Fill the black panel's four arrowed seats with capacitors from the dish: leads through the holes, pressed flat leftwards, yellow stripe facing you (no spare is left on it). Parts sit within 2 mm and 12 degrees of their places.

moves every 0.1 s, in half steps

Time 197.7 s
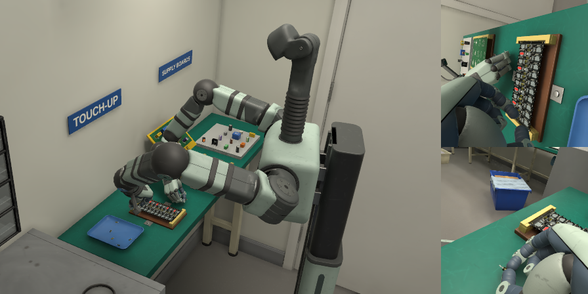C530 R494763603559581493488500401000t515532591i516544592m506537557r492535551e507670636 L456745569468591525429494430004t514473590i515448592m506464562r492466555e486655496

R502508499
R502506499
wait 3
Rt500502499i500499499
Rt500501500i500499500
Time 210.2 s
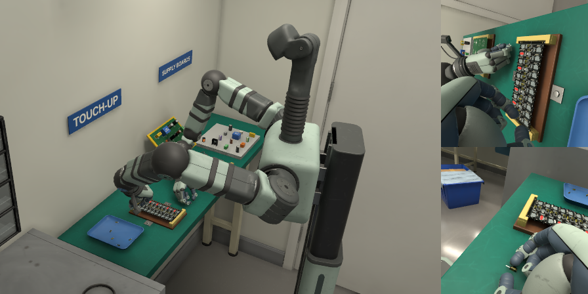C530 R500765603551581470449500414005t514527591i515552592m505536562r492534555e513665645 L456745569468591525429494430004t514473590i515448592m506464562r492466555e486655496

R495500496
R495500496
R495500496
hold
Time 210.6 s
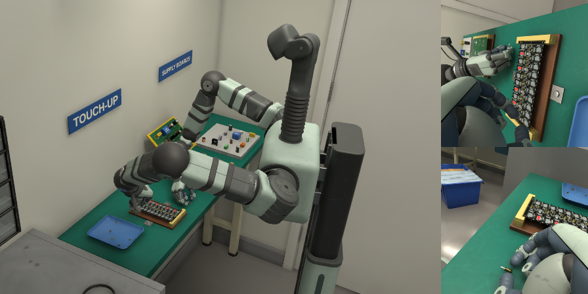C530 R498765602551581470449500414005t514527591i515552592m505536562r492534555e513665645 L456745569468591525429494430004t514473590i515448592m506464562r492466555e486655496

hold
hold
R506498501
R510498501
R510498501
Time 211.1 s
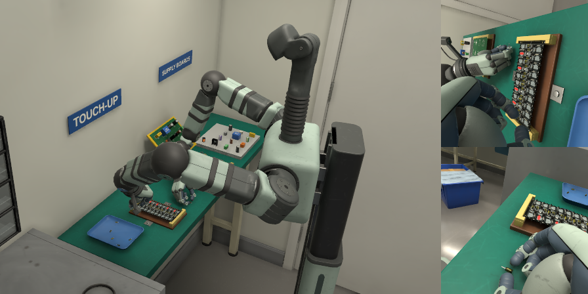C530 R499765602551581470449500414005t514527591i515552592m505536562r492534555e513665645 L456745569468591525429494430004t514473590i515448592m506464562r492466555e486655496

R510496501
hold
R506498501
hold
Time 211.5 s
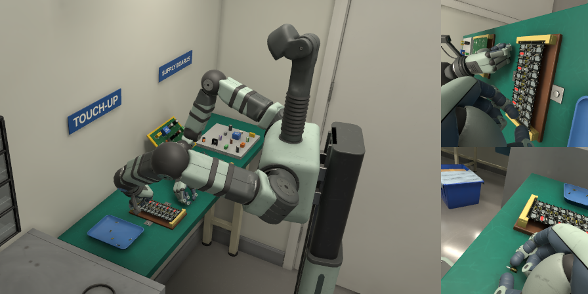C530 R500764603551581470449500414005t514527591i515552592m505536562r492534555e513664645 L456745569468591525429494430004t514473590i515448592m506464562r492466555e486655496

R504498502
hold
hold
R499500498
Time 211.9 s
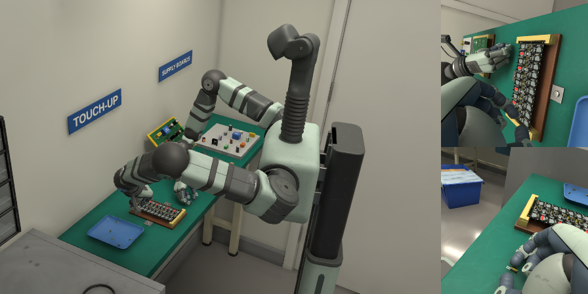C530 R501764603551581470449500414005t514527591i515552592m505536562r492534555e514664645 L456745569468591525429494430004t514473590i515448592m506464562r492466555e486655496

R495500496
R495500496
R495500496
R495500496
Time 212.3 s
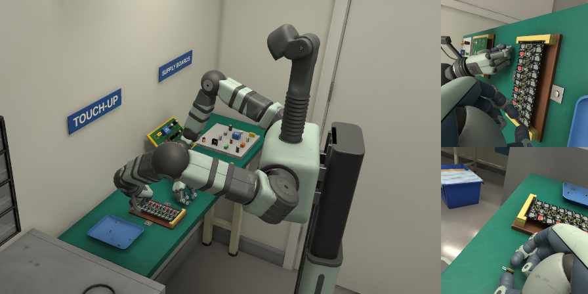C530 R499765603551581470449500414005t514527591i515552592m505536562r492534555e513665645 L456745569468591525429494430004t514473590i515448592m506464562r492466555e486655496

R495500496
hold
hold
hold
R505498497
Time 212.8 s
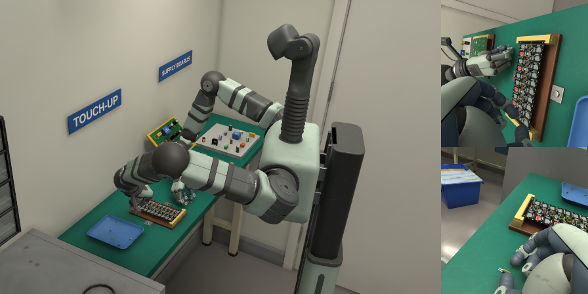C530 R498765602551581470449500414005t514527591i515552592m505536562r492534555e513665645 L456745569468591525429494430004t514473590i515448592m506464562r492466555e486655496

R506498494
R506498494
R506498494500502500500
hold
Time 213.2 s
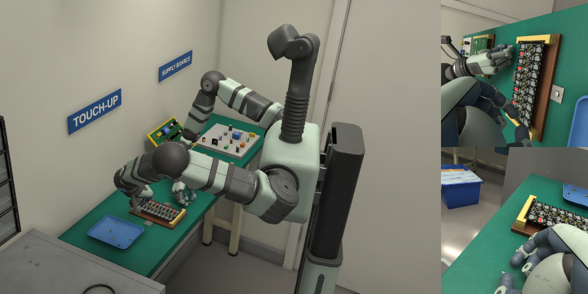C530 R499765601550581470449500414005t514527591i515552592m505536562r492534555e513665645 L456745569468591525429494430004t514473590i515448592m506464562r492466555e486655496

R502498496
hold
R501498497
R501498497
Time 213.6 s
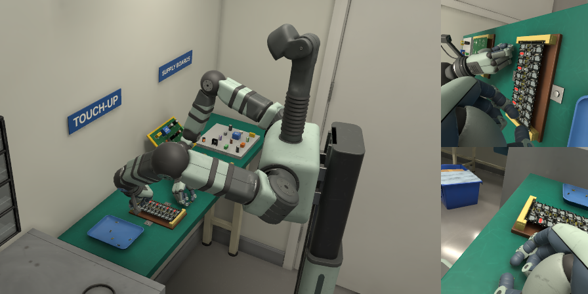C530 R499764601550581470448500414005t514527591i515552592m505536562r492534555e513665644 L456745569468591525429494430004t514473590i515448592m506464562r492466555e486655496

hold
R501500502
R499500506
R498500508
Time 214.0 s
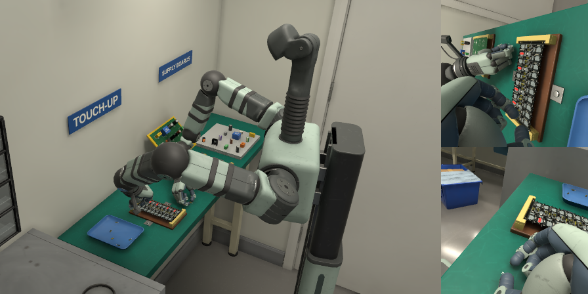C530 R499765601550581470448500414005t514527591i515552592m505536562r492534555e513665645 L456745569468591525429494430004t514473590i515448592m506464562r492466555e486655496

R500500507
hold
R500500500
hold
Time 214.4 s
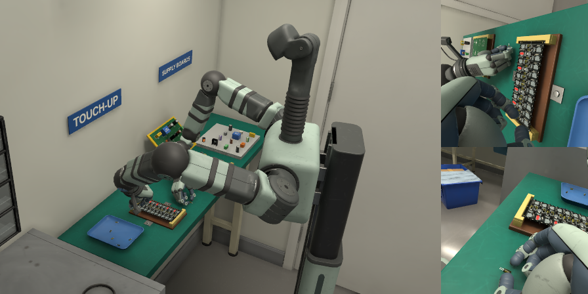C530 R498765602550581470448500414005t514527591i515552592m505536562r492534555e513665645 L456745569468591525429494430004t514473590i515448592m506464562r492466555e486655496

hold
hold
Rt500502499i500497499
Rt500505500i501494500
hold
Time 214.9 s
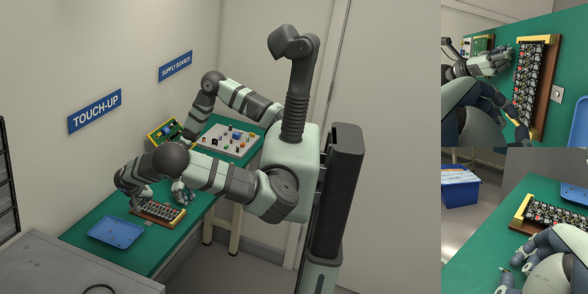C530 R498765602550581470448500414002t514528591i515550592m505536562r492534555e513665645 L456745569468591525429494430004t514473590i515448592m506464562r492466555e486655496

Rt500504500i501495500
Rt500503500i500495499
Rt500503499i500496499
Rt500503500
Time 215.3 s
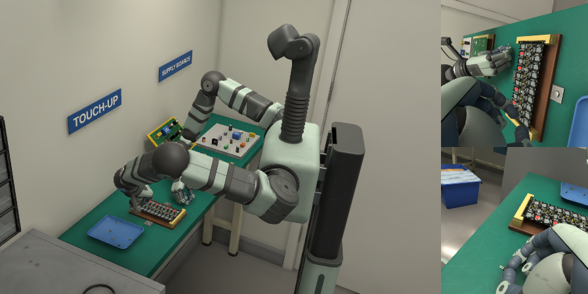C530 R498765602550581470448500414000t514532591i516545592m505536562r492534555e513665645 L456745569468591525429494430004t514473590i515448592m506464562r492466555e486655496

Rt500501498
Ri501497498m500500498r500500498
Rt501502498i501496498m500500497
Rr500500497
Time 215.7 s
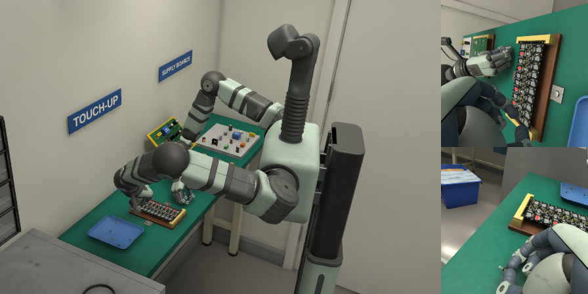C530 R498765602550581470448500414000t514532590i516544592m505536560r492534554e513665645 L456745569468591525429494430004t514473590i515448592m506464562r492466555e486655496

Rt500503499m500500498
R504494499m500500498
R503490498
R502484499r500501499
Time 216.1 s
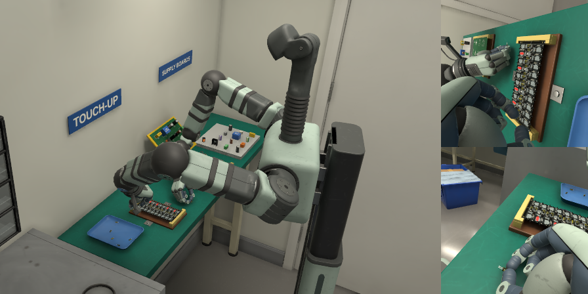C530 R498764602550581470448500414000t514532590i516544592m505537558r492534552e513664645 L456745569468591525429494430004t514473590i515448592m506464562r492466555e486655496

R502482499
R502486499
R502494499
hold
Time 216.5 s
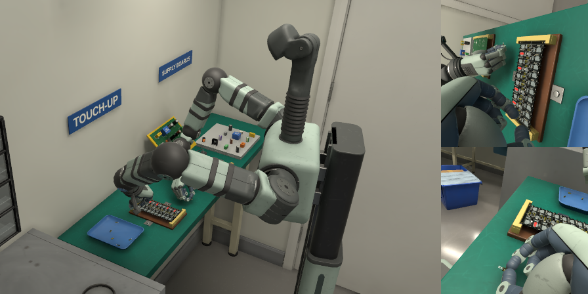C530 R498761602550581470448500414000t514532590i516544592m505537558r492535551e514662645 L456745569468591525429494430004t514473590i515448592m506464562r492466555e486655496

hold
R501488497502496503500
R500476493503490508500
R498472487507482514500
R496476483509476521500
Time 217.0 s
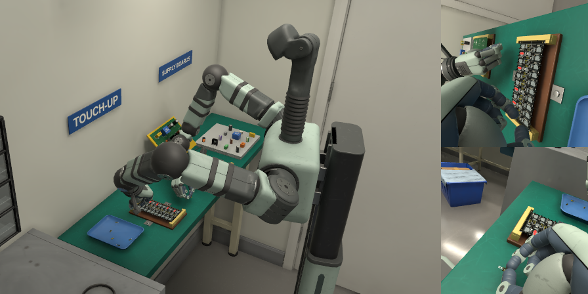C530 R498758601548583473453499412000t514532590i516544592m505537558r492535551e514657641 L456745569468591525429494430004t514473590i515448592m506464562r492466555e486655496

R493480483510474522500
R494480484510474522500
R496482483508472523500
R496482483505472526500
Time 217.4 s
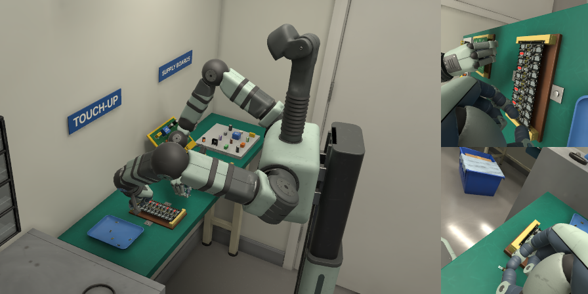C530 R496754598538592489471500404000t514532590i516544592m505537558r492535551e513649632 L456745569468591525429494430004t514473590i515448592m506464562r492466555e486655496

R496484483504472524500
R497484485502474525500
R497486485502474525500
R497488485502472525500
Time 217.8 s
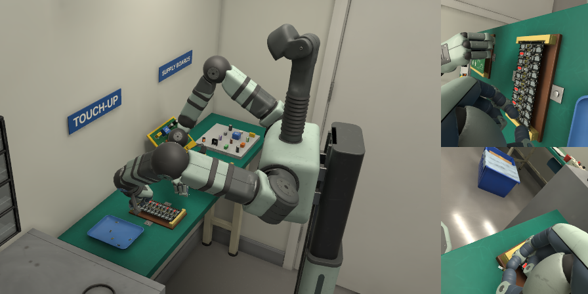C530 R494751595519598498494499400000t514532590i516544592m505537558r492535551e514644624 L456745569468591525429494430004t514473590i515448592m506464562r492466555e486655496

R497490485501472526500
R497492485498474526500
R497496485497474524500
R497498488497472524500
